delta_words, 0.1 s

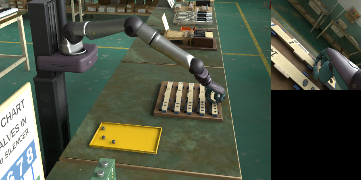R 394 774 1488, 0 100 0, 100 0 1, 2, tips 17 33 106, 19 57 108, 6 45 63, -10 43 56, -22 42 51. Base. Camera 1621, 0 42 91, 100 0 0

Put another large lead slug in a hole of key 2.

R right 0 tipaway 0 close 2t500502499i500497499r500500500l500500500
